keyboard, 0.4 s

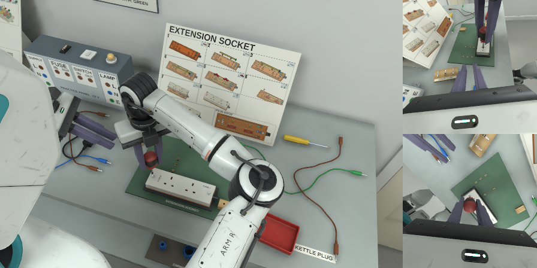R -115 712 475, 0 100 0, 89 1 46, 35. L -236 717 547, 76 64 -4, -6 0 -100, 20. Camera 821, 2 78 63, 100 -3 0

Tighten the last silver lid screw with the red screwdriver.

R> f4 q44 x10
